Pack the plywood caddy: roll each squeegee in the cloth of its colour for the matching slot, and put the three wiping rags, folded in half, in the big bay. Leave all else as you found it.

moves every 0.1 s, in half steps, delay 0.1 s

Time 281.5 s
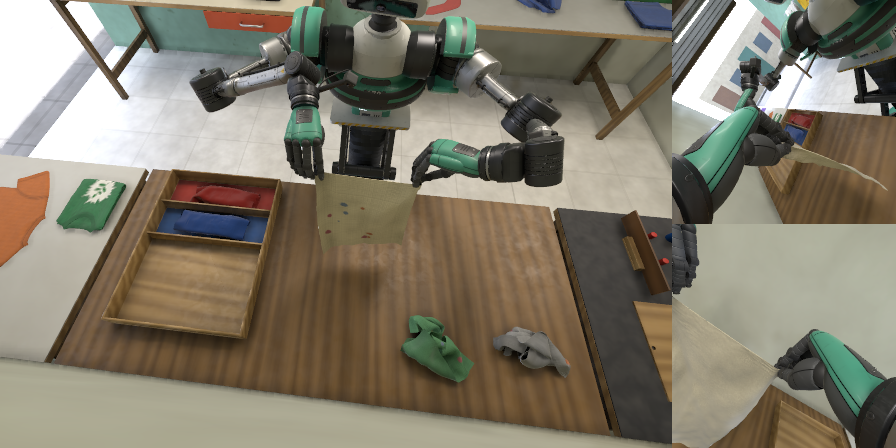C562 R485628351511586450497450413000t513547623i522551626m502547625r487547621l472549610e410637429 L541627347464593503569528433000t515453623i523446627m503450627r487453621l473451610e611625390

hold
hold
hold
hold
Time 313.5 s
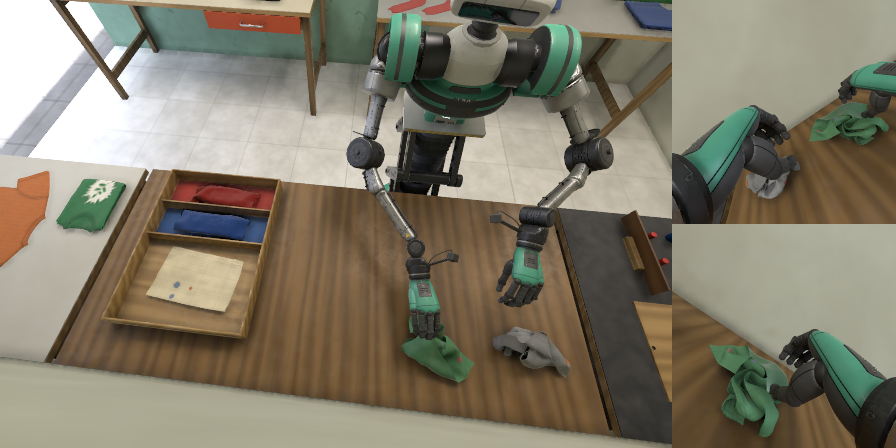C562 R561717286508580440501440420041t515519624i521575625m503575625r487576621l473578609e518678409 L607698305481590461519542588026t515474624i521432625m504433625r488432622l472430609e685671402

R501506499
R501510499
R500514497
R501518496
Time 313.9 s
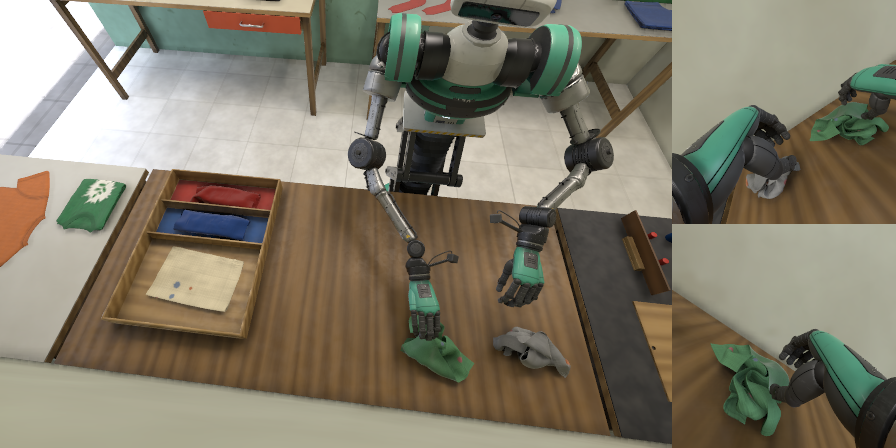C562 R561719285508580440501440420041t515519624i521575625m503575625r487576621l473578609e520679409 L607698305481590461519542588026t515474624i521432625m504433625r488432622l472430609e685671402

R501520496
R501522496
R501522496
R500520497
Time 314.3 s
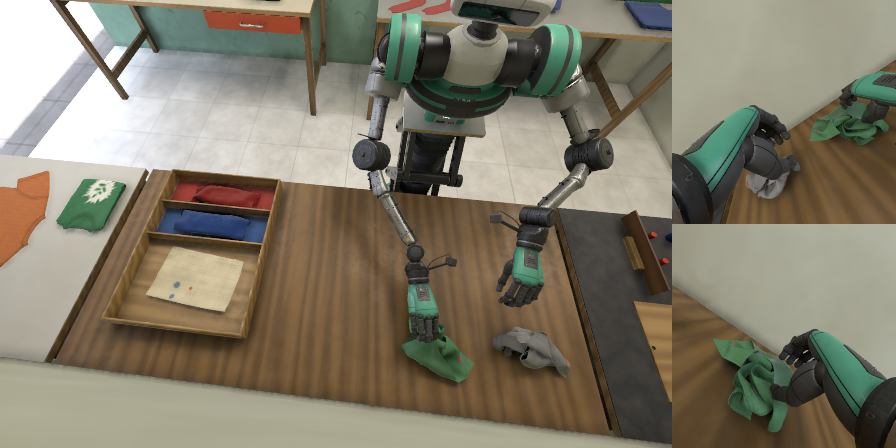C562 R561724284508580441501440420041t515519624i521575625m503575625r487576621l473578609e524679408 L607698305481590461519542588026t515474624i521432625m504433625r488432622l472430609e685671402

R500518497
R500514500
R500508500
R500504500
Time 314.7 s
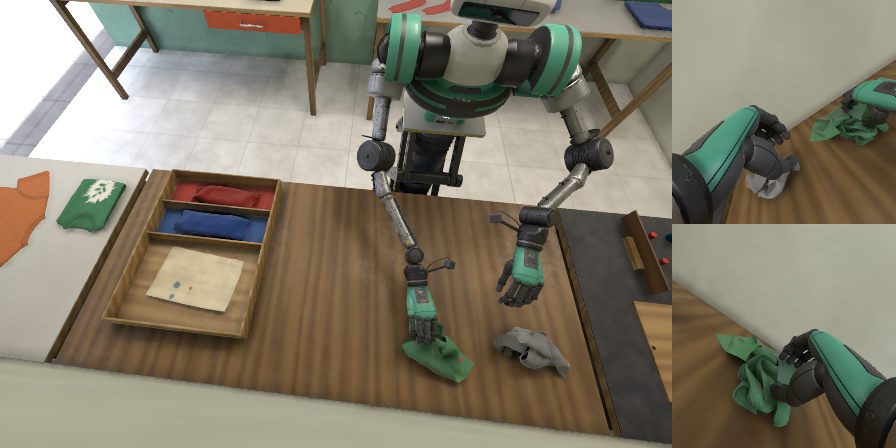C562 R561727284508580441501440420041t515519624i521575625m503575625r487576621l473578609e527680408 L607698305481590461519542588026t515474624i521432625m504433625r488432622l472430609e685671402

R500500500
hold
hold
R499500496
R498502493
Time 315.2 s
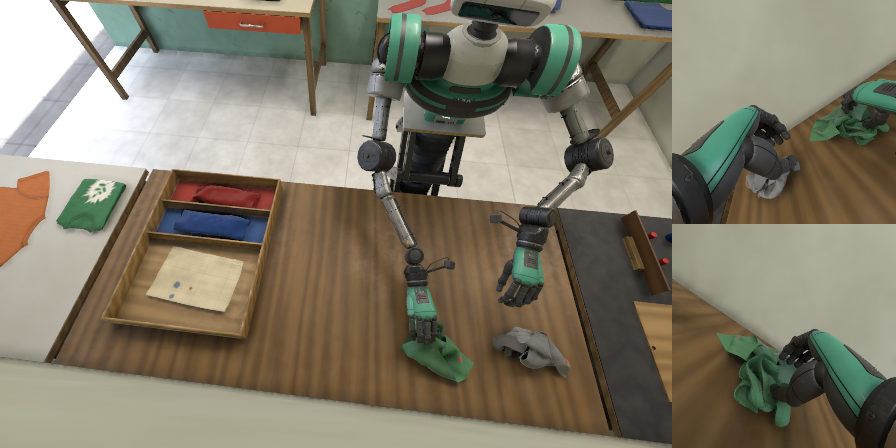C562 R561727284508580441501440420041t515519624i521575625m503575625r487576621l473578609e528680408 L607698305481590461519542588026t515474624i521432625m504433625r488432622l472430609e685671402

R498500490
R498500490
R498496490
R498496490
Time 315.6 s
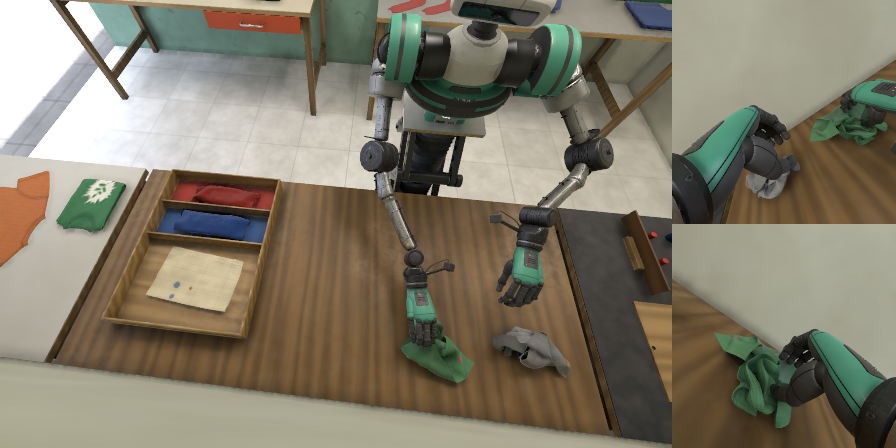C562 R561727282508580441501440420041t515519624i521575625m503575625r487576621l473578609e530678406 L607698305481590461519542588026t515474624i521432625m504433625r488432622l472430609e685671402

hold
hold
hold
hold
R499496501t500501500i500499500r500499500
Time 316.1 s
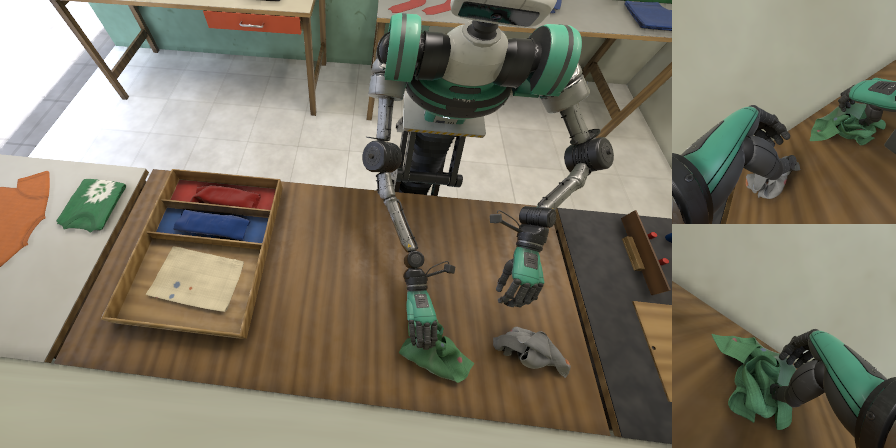C562 R561727281508580441501440420041t515519624i521575625m503575625r487576621l473578609e531678406 L607698305481590461519542588026t515474624i521432625m504433625r488432622l472430609e685671402

R497492503t500505500i500496500m501496500r500495500l500497500
R499490504
R499492504t500505500i500495500r500495500l500496500
R499492504t500504500i500496500m500496500r500495500l500496500
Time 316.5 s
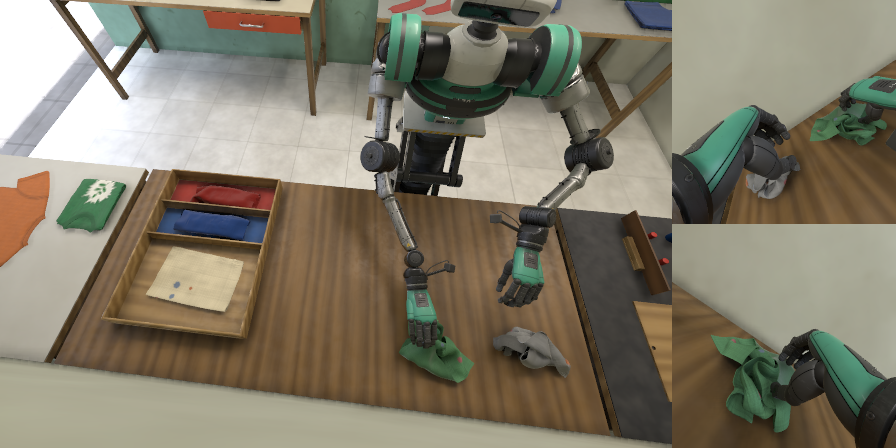C562 R560725281508580440501440420034t515523624i521571625m504572625r487571621l473575609e528678406 L607698305481590461519542588026t515474624i521432625m504433625r488432622l472430609e685671402

R500490506t500504500i500496500m500496500l500496500
R500492506t500504500i500496500r500496500l500496500
R500494506t500504500i500496500m500496500r500496500l500495500
R500496506t500504500i500496500m500496500r500496500l500495500
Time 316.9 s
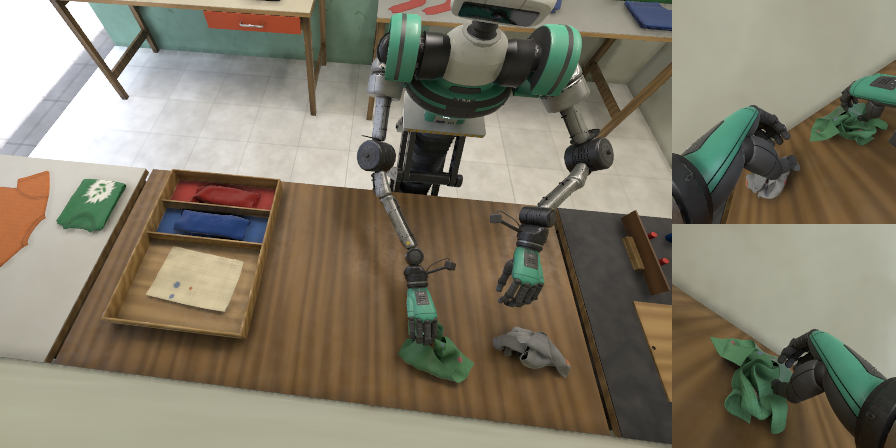C562 R560724282508580441501440420025t515527624i521566625m504568625r487566621l473570609e526678407 L607698305481590461519542588026t515474624i521432625m504433625r488432622l472430609e685671402

R500494506t500504500i500495500r500496500l500495500
R499498504t500504500i500495500m500496500r500495500l500495500
R500498506t500504500i500495500m500496501l500494500
R500502506t500504500i500495500m500496501r500495500l500494500
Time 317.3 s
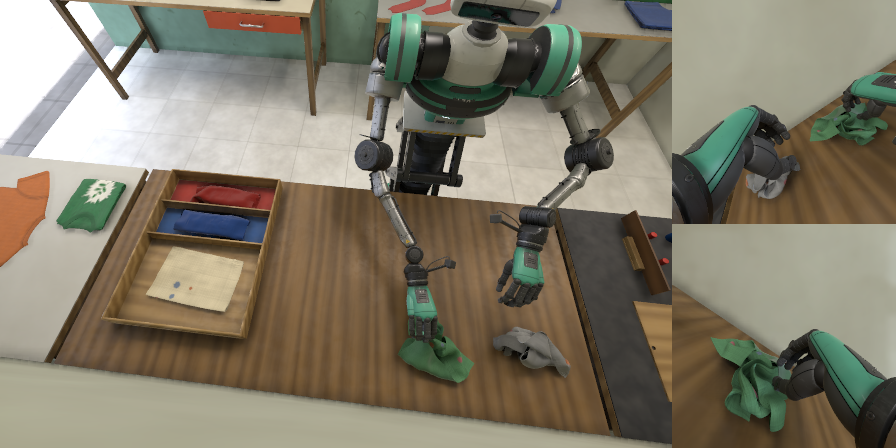C562 R560723283508580440501440420015t515532624i521561625m504563625r487561621l472564610e525679408 L607698305481590461519542588026t515474624i521432625m504433625r488432622l472430609e685671402

R500502506t500504500i500495500m500496500r500495500l500494500
R500502506t500504500i500495500m500494500r500495500l500494500
R500502506t500505500i500495500m500494500r500495500l500494500
Rt499505500i500495500m500495500r500495500
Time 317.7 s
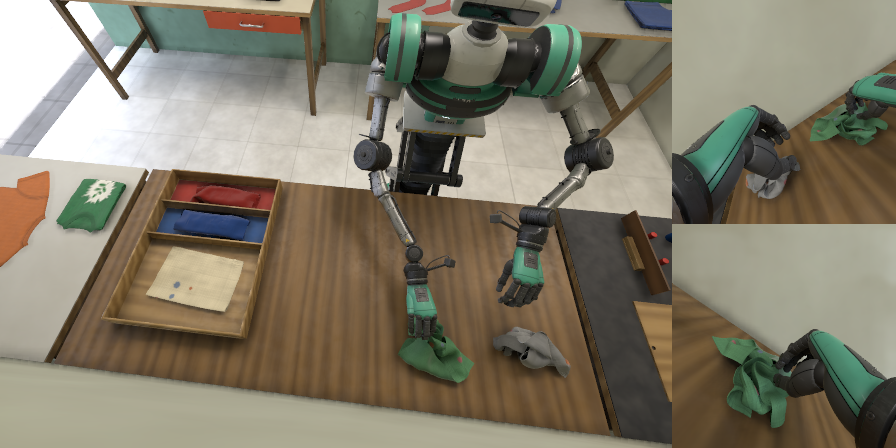C562 R560724284508580440501440420005t516537624i521555626m504557626r487555621l472556610e524680409 L607698305481590461519542588026t515474624i521432625m504433625r488432622l472430609e685671402

R500500503t499505500i500496500m500494500
Rt500501499i500498499m500499499
Rt501510497i499494498m500496499
Rt502521491i499488495m500494497
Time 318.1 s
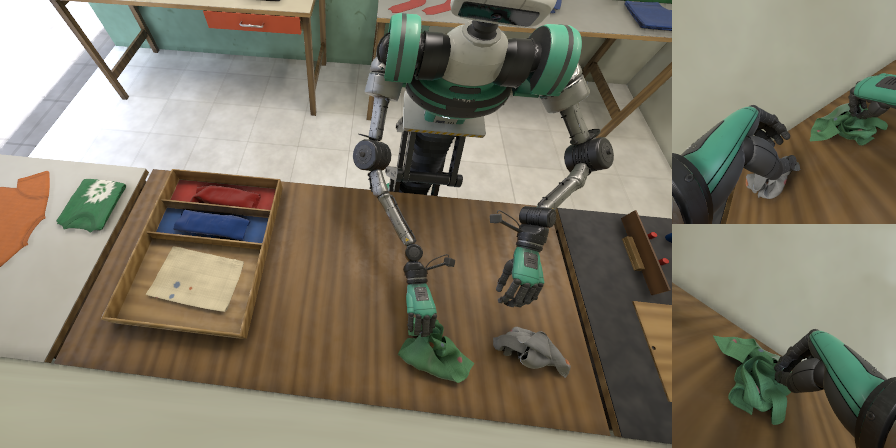C562 R560724285508580441501440420000t515540624i521551626m504552625r487551621l472553610e524680409 L607698305481590461519542588026t515474624i521432625m504433625r488432622l472430609e685671402

Rt503523490i499487494
Rt502513496i499491497m500497499
Rt502511496r500496500l500496500
Rt503515494i498489496m500496498
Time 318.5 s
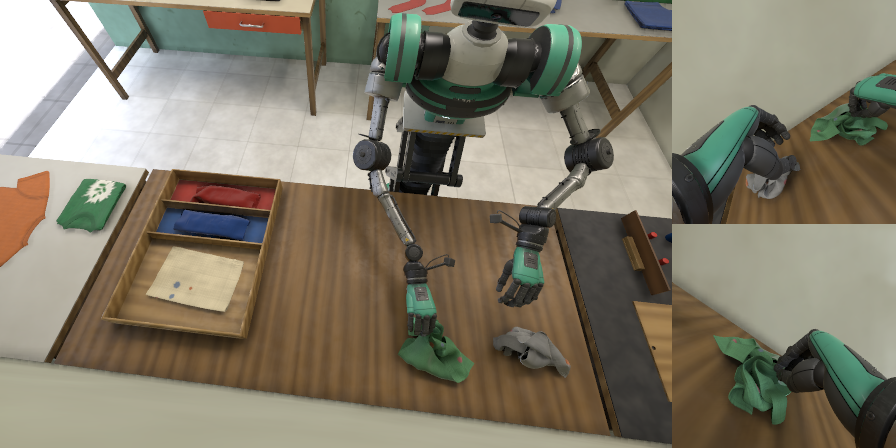C562 R560724285508580441501440420000t514545623i522552626m504550625r487551621l472553610e524680409 L607698305481590461519542588026t515474624i521432625m504433625r488432622l472430609e685671402

Rt502506497i499496498m500503500r499504501l499503501
R499496501t501488500i500513501m500513500r499519502l498516501
R499494501t501477501i501520500m499525502r499526500l499523500
R497494503t501477502i501521500m500519501l501522499
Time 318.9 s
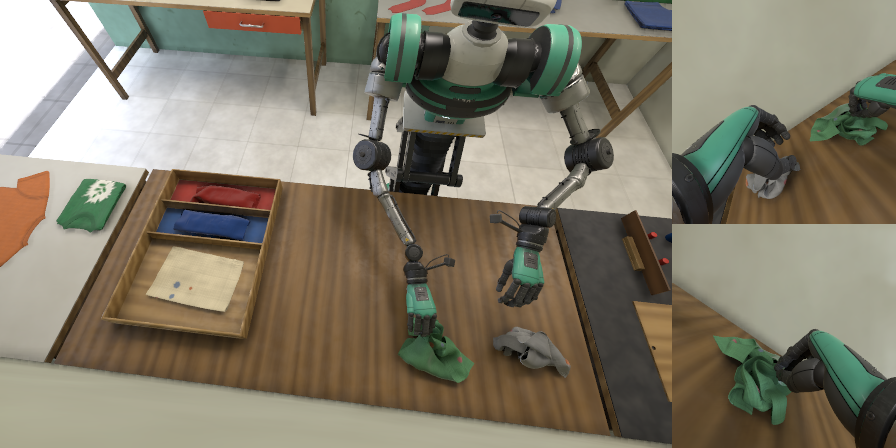C562 R560724285508580440501440420002t515540623i521557626m504558625r486559623l470560611e523680409 L607698305481590461519542588026t515474624i521432625m504433625r488432622l472430609e685671402

R497494503t500483501i500514499m500513500r501510498l502513499
R497496503t500492500i499507499r501505499l502507499
R496496501
hold
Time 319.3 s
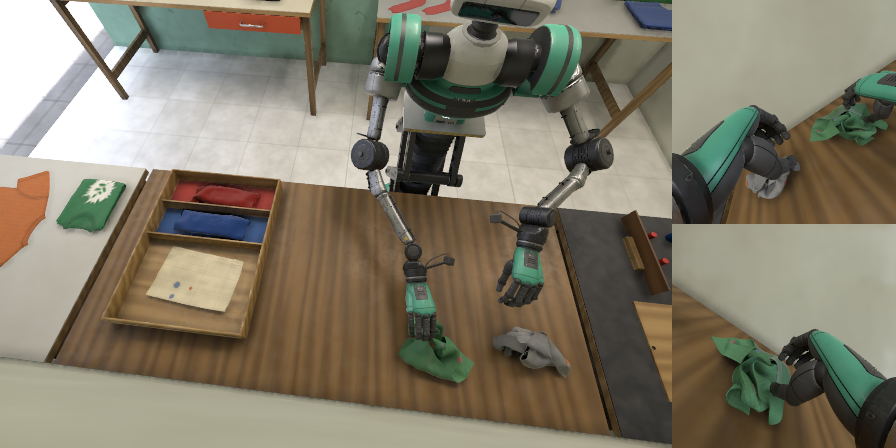C562 R560723285508580440501440420040t515519625i521575625m504575626r487575621l472577610e522680409 L607698305481590461519542588026t515474624i521432625m504433625r488432622l472430609e685671402

R496500499
R497502497
R497502497
R497502497
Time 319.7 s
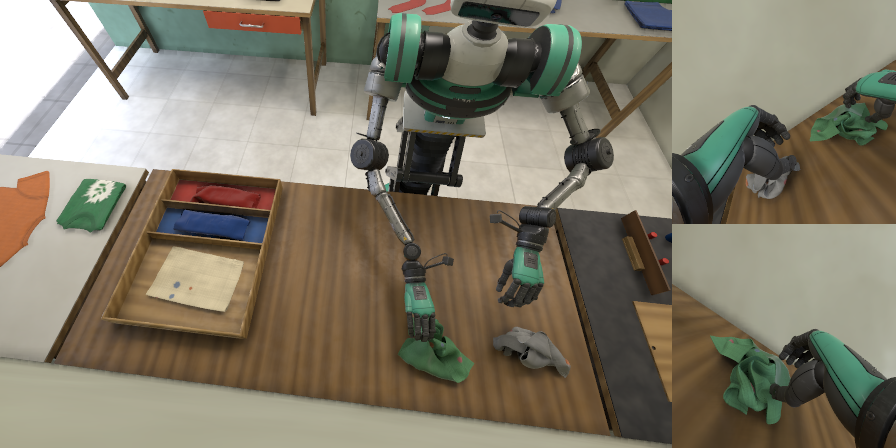C562 R559723285508580441501440420042t515519624i521575625m504575626r487576621l473578609e522680409 L607698305481590461519542588026t515474624i521432625m504433625r488432622l472430609e685671402

R497502497
R499502499
hold
R500500500
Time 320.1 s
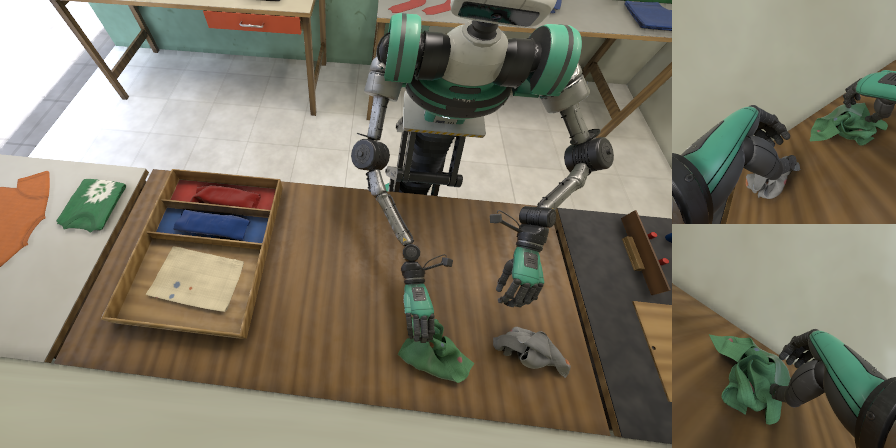C562 R558724284508580441501440420042t515519624i521575625m504575626r487576621l473578609e522680409 L607698305481590461519542588026t515474624i521432625m504433625r488432622l472430609e685671402

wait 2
R500500497
R497502494500502500500
R497502492500504500500
R497504489501506501500
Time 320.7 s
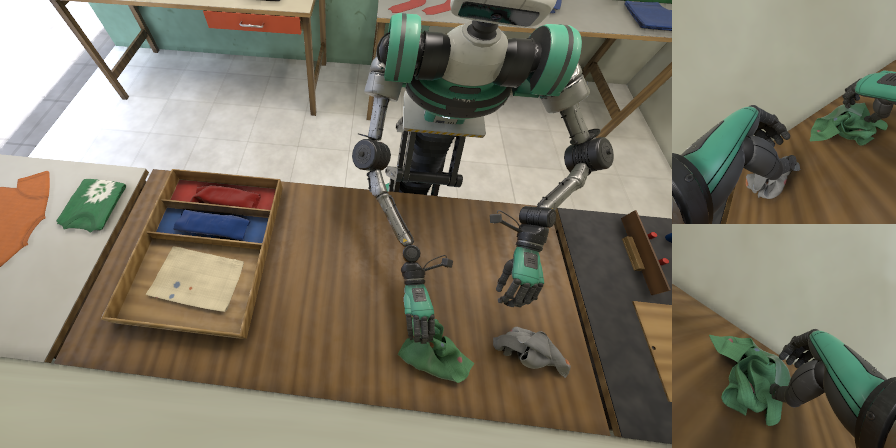C562 R558724284508580440500440420042t515519624i521575625m504575626r487576621l473578609e524679408 L607698305481590461519542588026t515474624i521432625m504433625r488432622l472430609e685671402

R498506487501506501500
R497508489501506501500
R497510492500508500500
R497512494500508500500
